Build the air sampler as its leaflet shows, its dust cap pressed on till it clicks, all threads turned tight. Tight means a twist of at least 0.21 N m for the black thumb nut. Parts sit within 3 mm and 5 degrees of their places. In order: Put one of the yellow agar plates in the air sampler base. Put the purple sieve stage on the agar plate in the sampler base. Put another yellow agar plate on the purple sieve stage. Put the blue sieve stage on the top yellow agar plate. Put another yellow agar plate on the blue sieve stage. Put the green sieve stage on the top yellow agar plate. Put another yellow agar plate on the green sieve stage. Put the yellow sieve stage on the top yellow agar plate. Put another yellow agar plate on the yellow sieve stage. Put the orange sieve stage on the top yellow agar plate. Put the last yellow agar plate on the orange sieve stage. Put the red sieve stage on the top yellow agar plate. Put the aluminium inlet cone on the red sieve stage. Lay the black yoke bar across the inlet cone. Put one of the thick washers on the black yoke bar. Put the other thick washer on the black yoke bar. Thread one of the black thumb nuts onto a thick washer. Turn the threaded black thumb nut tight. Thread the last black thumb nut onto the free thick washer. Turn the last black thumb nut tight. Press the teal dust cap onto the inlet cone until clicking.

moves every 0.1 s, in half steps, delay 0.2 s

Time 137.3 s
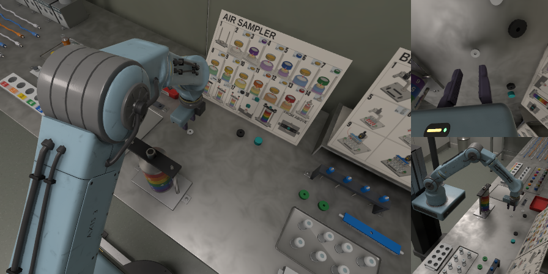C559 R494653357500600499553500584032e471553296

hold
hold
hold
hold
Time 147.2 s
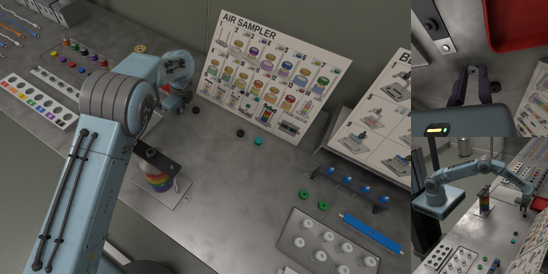C559 R483665380500600500554500584021e466574310

R505418432
R505426418
R504432412
R506434410
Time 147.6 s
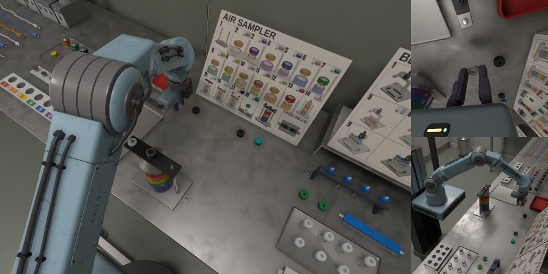C559 R484648370500600500553500585021e466557301

R505436408
R505436408
R505434406
R505436408
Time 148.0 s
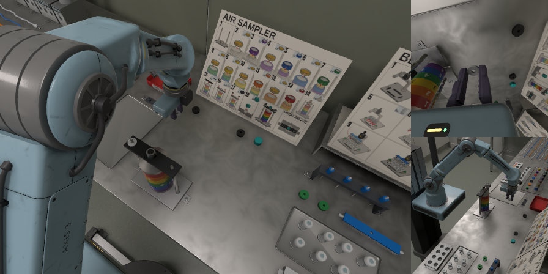C559 R484634351500600500553500585021e465539284

R504436410
R506436410
R505436406
R505440406
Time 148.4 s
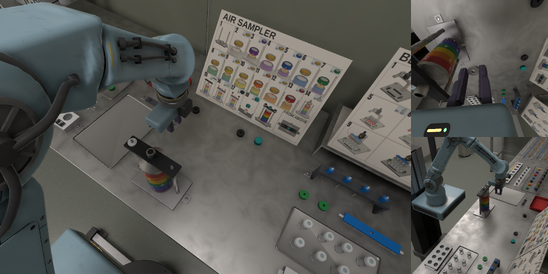C559 R485620331500600500553500585021e461525265

R505454406
R505472408
R505504442
R503530479
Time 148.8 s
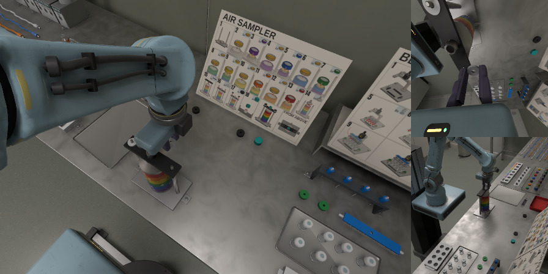C559 R486607310500600500553500585021e456516245

R502526498
hold
hold
hold
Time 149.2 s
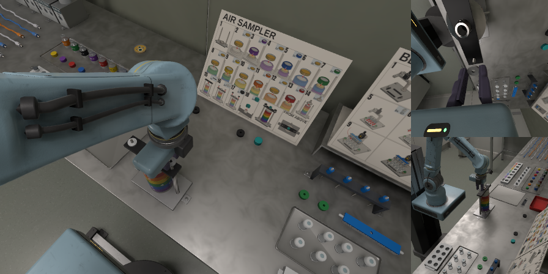C559 R487610302500600499553500585021e454515240

hold
hold
hold
R500516500
R500530500
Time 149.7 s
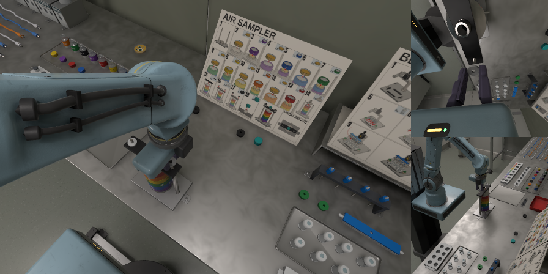C559 R487610302500600500553500585021e454515240

R500532500
R500526500
R500520500
R500518500
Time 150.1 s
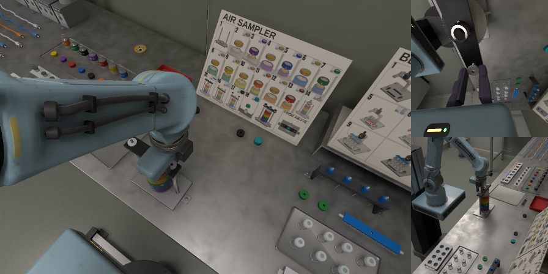C559 R487615302500600499553500585021e456516243

R500510500
hold
hold
R500500500
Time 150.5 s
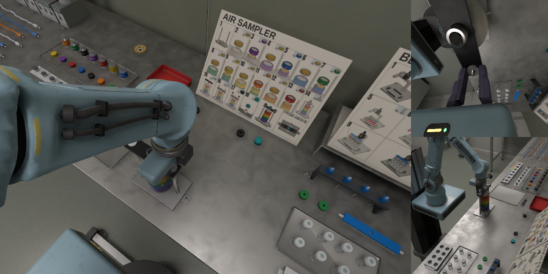C559 R487618302500600500553500585021e457517245

hold
hold
hold
R500500500500500500510
R500500500500500500508
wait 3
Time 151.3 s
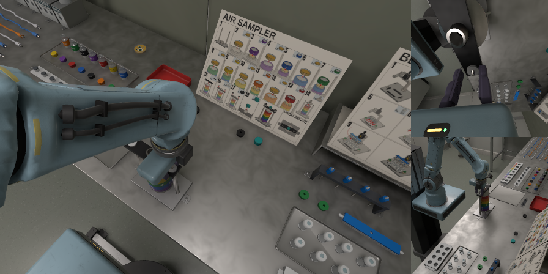C559 R487618302500600500553500585029e457517245

R502498502
R503490504
R503476504500498500500
R500464514500488500500
R501460544500464500500
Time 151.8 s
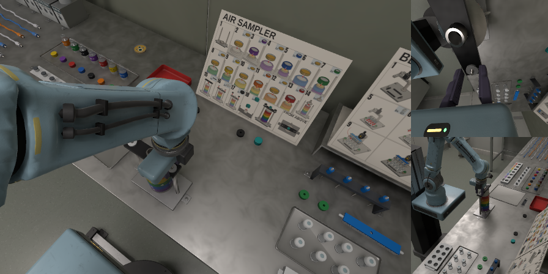C559 R487617302500600500553500585029e457517245

R502470575500442500500
R503500591500428500500
R501526597500420500510
R501542597500420500500
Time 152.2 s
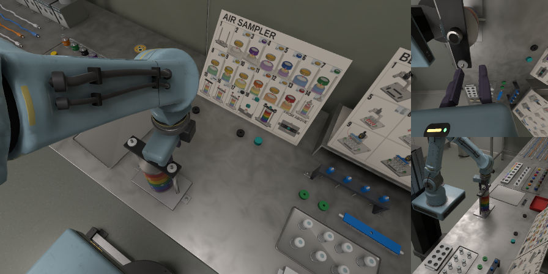C559 R487610309500600500537500593029e457517247

R503548593500422500500
R503554591502422500500
R504558590502422500500
R504560588502420500500
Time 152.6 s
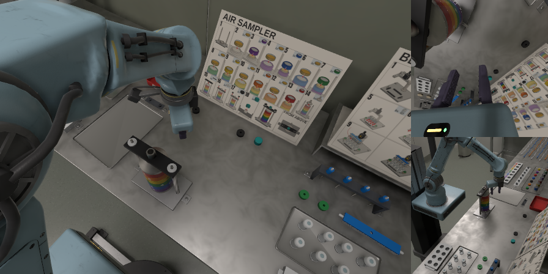C559 R488617332500600499471501596039e466526265

R504562586502420500500
R506562586500420498500
R507562584500424498500
R507566584502424500500
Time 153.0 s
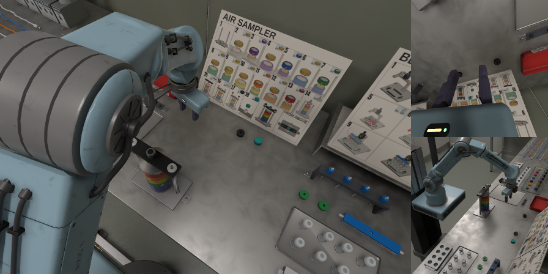C559 R489630352499600500421500562039e475540281

R510570577502428500500
R511576565502438500500
R506574550502454500500
R504562528500474500500
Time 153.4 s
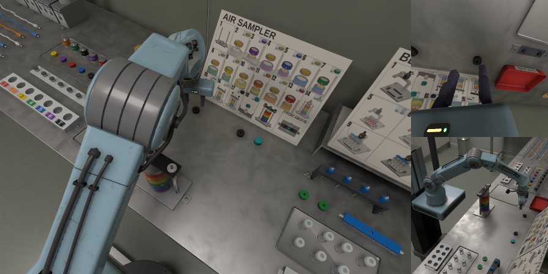C559 R491644370500600499400500509039e481559296

R501540508
R500518500
hold
hold
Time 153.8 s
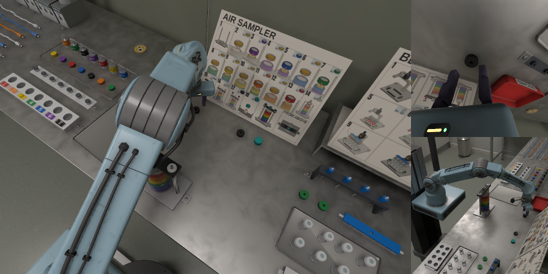C559 R492657376500600499401500487039e483572303

hold
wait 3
R502516500
R502530500
R502534500
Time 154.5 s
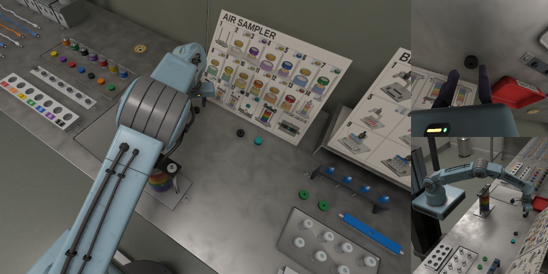C559 R492658376500600500401500487039e483572303

R500526500502500500485
R502516500
hold
R502500502
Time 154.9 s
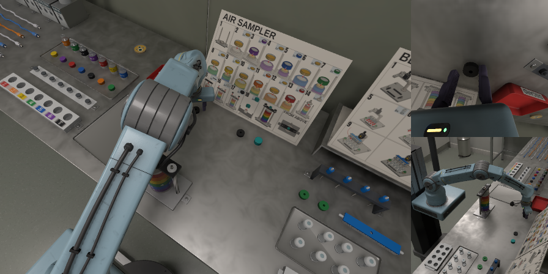C559 R492664376500600500401500487039e483575304

hold
hold
R500500500500500500495
hold
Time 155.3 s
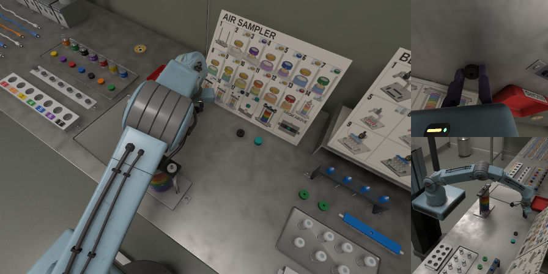C559 R493665377500600500401500487027e484575304

hold
R500482498
R497462496500496500500
R491438479500480500500e506452473
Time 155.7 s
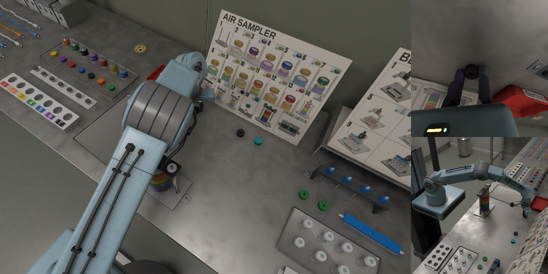C559 R493665377500600500401500487027e484575304

R481424460498462500500e507430458
R475418443498446500500e505416444
R469426432500434500500e504416439
R466432427500426500500e505420430
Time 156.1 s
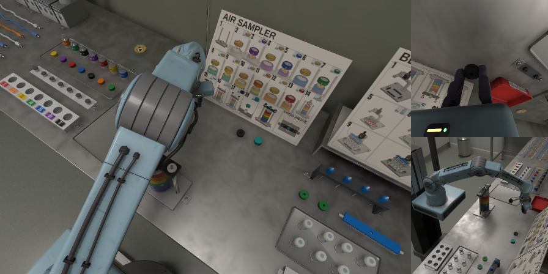C559 R491652372500600500404500472027e484565299

R465436423498424500500e503428431
R465436423498422500500e503432429
R465436423500420500500
R467434422500418500500
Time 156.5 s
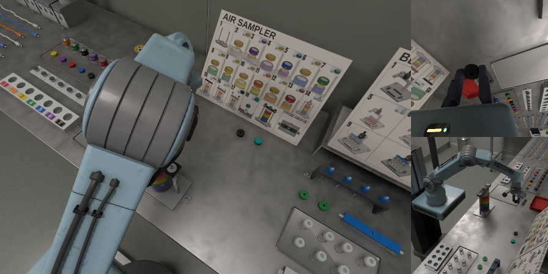C559 R483637357500600500432500427027e485547284

R468434424498420500500
R465432423498418500500
R466432425498416500500
R466434427498416500500
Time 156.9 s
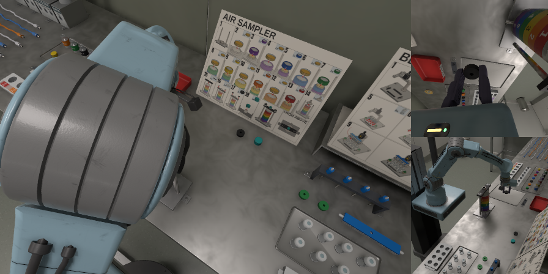C559 R476622340500600501486501401027e483534267

R464436427498414500500
R462452425498414500500e476466425
R465474435498420502500e482476436
R479504457498446502500
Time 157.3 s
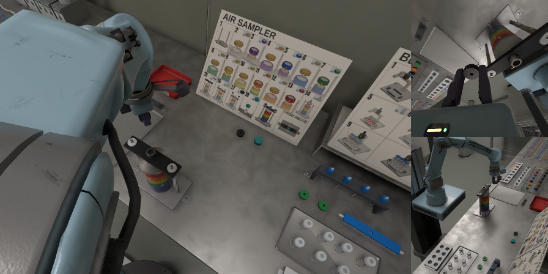C559 R468608323501600501549500413027e477523249

R491526483
R500524500498496500500
hold
hold
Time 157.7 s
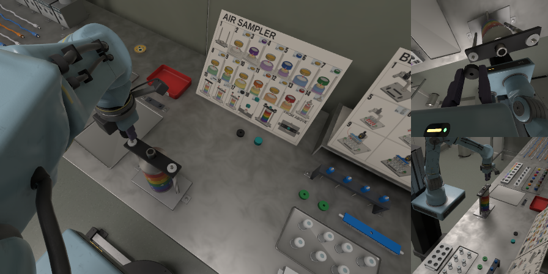C559 R463607313500600500579500439027e475520241

hold
hold
hold
hold
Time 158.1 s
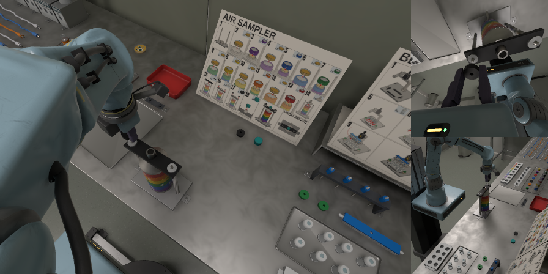C559 R463608313500600500580500439027e476520242

R498512502
R498524502
R498526502
R500522500
R500518500
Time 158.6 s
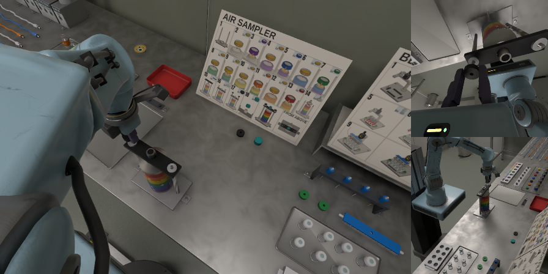C559 R463612314500600499580500439027e477521243

R500512500
R500506500
hold
hold
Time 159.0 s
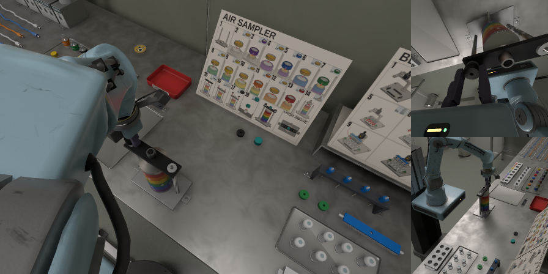C559 R463615314500600500580500440027e479522245

R495504497500548500500
R491504493502596500500
R487502494502610500500
R487502496500610500500
R486502500500606500500
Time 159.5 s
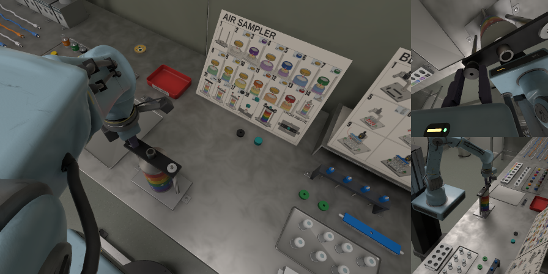C559 R462615313500600500563500422027e474520245

R486502502500606500500
R486502504500604500500
R487502506500602500500
R489502508500604502500
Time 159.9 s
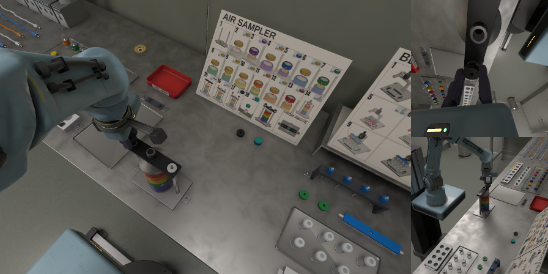C559 R459615312500600500476500403027e466518245

R489502510502602502500
R492502511500604500500
R494502513500604500500
R496502513500602502500
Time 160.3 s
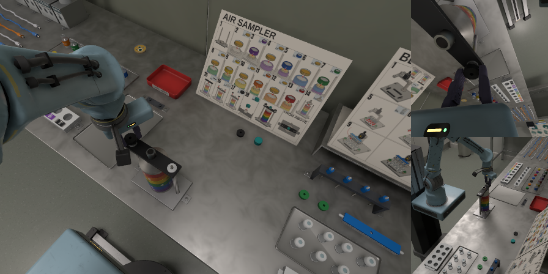C559 R457615314500600500415500448027e461518246

R498502512500604502500
R502502512500602500500
R504502512500604502500
R506502511500606502500
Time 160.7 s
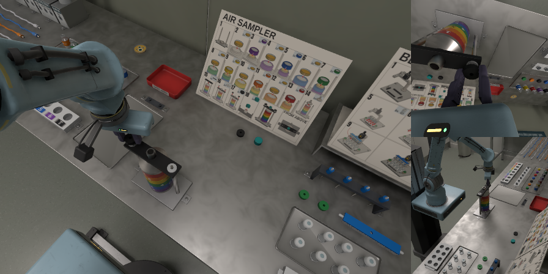C559 R457615316500600500401500514027e458518249

R508502509500606500500
R509502507500608500500
R511502506500610502500
R511502502502608502500e498502502
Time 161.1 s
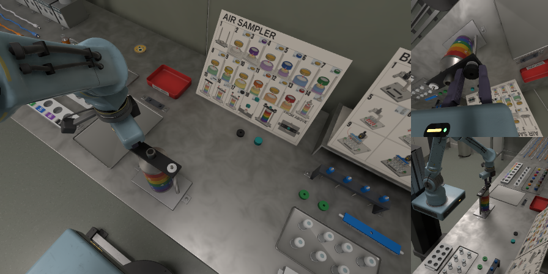C559 R458615319500600500448500585027e456518251

R510502500502606500500
R510502498500608500500
R510502496500608502500
R507502493502606502500
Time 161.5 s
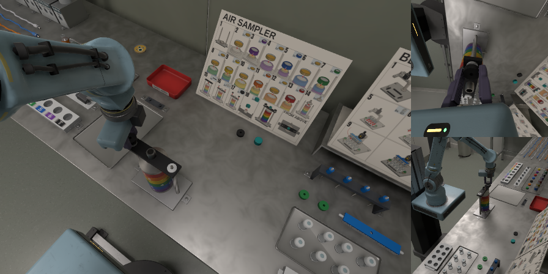C559 R461615319500600500528500596027e455518251

R507502491502608500500
R504502489500608500500
R502502489500606500500
R500502490500600502500
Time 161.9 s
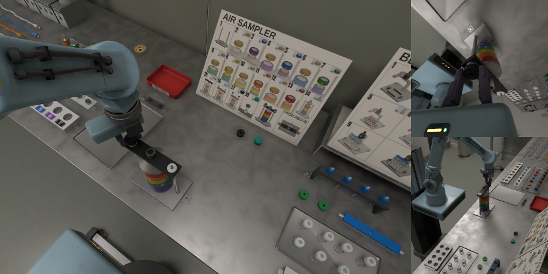C559 R463615317500600500589500546027e452518251

R499500494500564502500
R498500498500524500500
hold
hold
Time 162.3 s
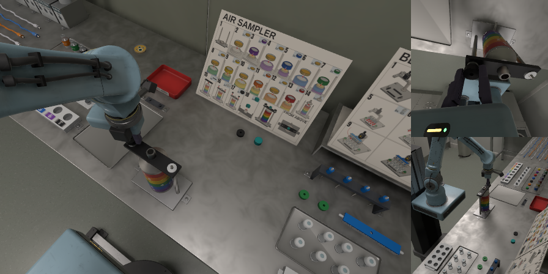C559 R463615315500600500598500480027e450517249

R502500500500500500514
R504500501500492500500
R503500506500456500500
R500500512500418500500
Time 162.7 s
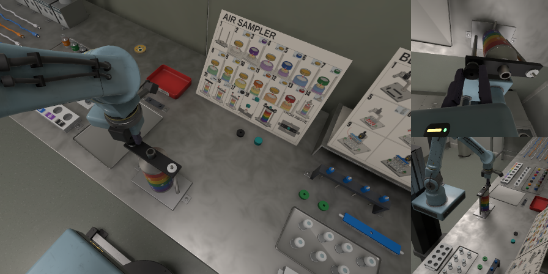C559 R463615315500600500598500478028e450517249

R498500514500402500500
R496500515500394500500
R492500513500392500500
R489502510500392498500
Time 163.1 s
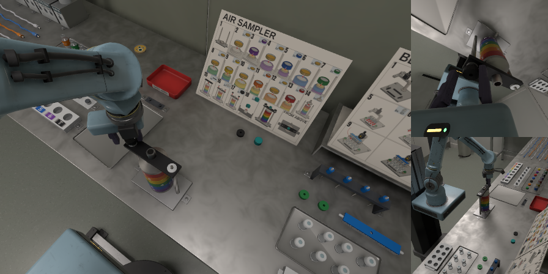C559 R464615317500600500598500520041e452518251

R487502508500396498500e517502503
R485500506500394500500
R486500504500394500500
R484500499500392500500
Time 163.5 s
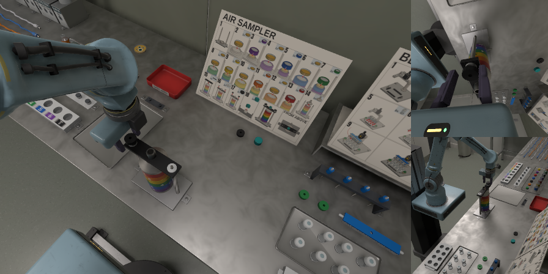C559 R462616319500600500552500585041e455519252

R485500496500394500500
R487500494500394498500
R486500490500394498500
R490500487500394500500
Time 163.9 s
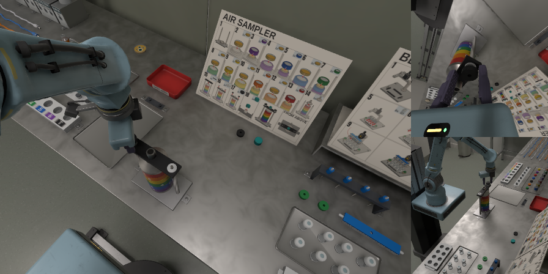C559 R458615320500600500464500593041e457519252

R494500487500396500500
R496500486500396498500
R498500486500400498500
R500500486498398500500
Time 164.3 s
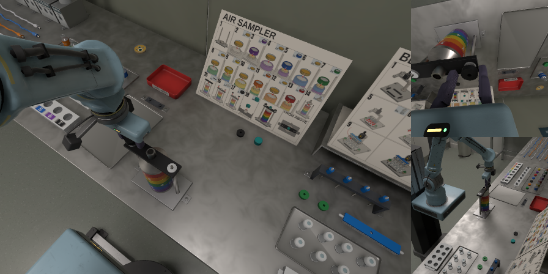C559 R456616317500600500408500538041e458518249

R504500487498398500500e518500489
R506500487500396500500e520500487
R510500486500398500500
R510500488500398500500
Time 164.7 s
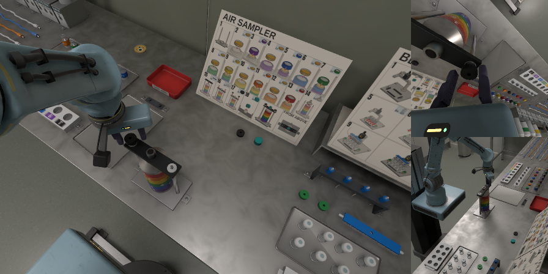C559 R456615315500600500404500472041e461518247

R511500494500400500500
R514500500500398500500
R512502502500410500483
R509502503500452500500
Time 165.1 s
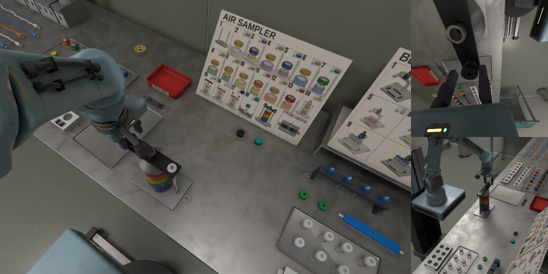C559 R458615312500600500460500408041e464518245

R502500502500484500500
hold
hold
hold
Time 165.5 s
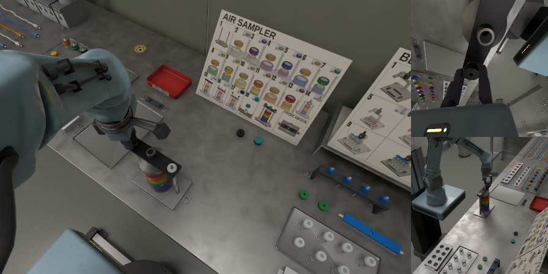C559 R460616312500600500501500400027e468519245

R498500500500514500496
R494500501500552500500
R490500504500586500500
R489500506500602500500
R489500506502602500500
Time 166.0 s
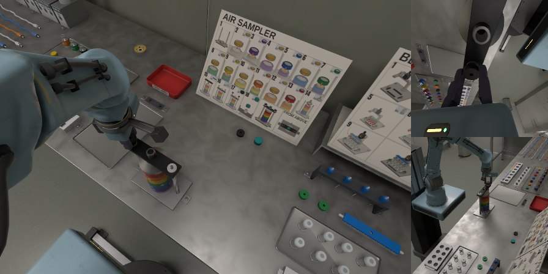C559 R459616312500600500484500401027e467519245

R491500508502602500500
R493498509500602500500
R494498511500602500500
R496498511500602500500
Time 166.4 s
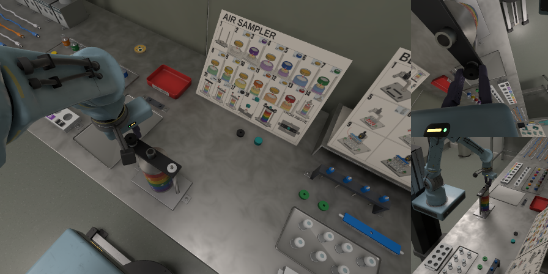C559 R457616314500600500419500441027e462518246

R498498511500602502500
R500498510500602500500
R502498510500602500500
R504498510500602502500
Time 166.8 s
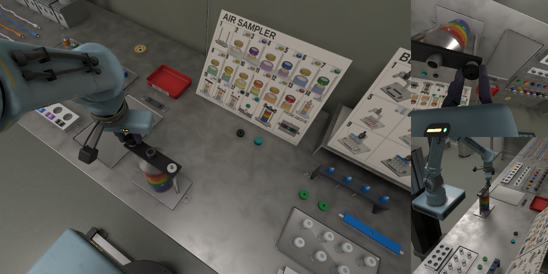C559 R457616316500600500401500515027e459518249

R506498509500606502500
R507498507500608500500e497502507
R507500505500606500500
R509498503500608502500
